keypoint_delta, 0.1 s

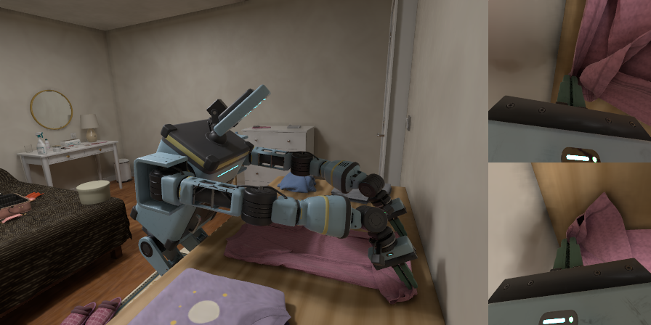R 437 518 644, 49 84 -24, -76 55 35, 4. L 565 515 911, 50 84 -23, -75 55 36, 2. Base. Camera 1333, -1 24 97, 100 4 0

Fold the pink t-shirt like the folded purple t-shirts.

R501500500503497497497502501 L501500500496502501502498498
